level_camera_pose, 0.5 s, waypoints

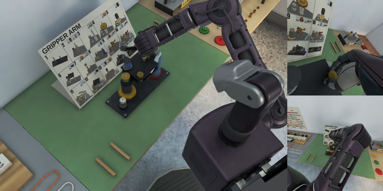R 9 846 716, 0 100 0, 17 0 99, 22, tips 18 22 105, 20 55 105, 5 58 105, -9 35 47, -18 35 43. Base. Camera 1022, 0 85 53, 100 0 0
R502712429500600500517500599022t500500500i500500500m500500500r500500500l500500500 B500500500

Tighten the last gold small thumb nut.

R502712429500600500428500570027t496498500i500504500m500502500r500498504l500499504
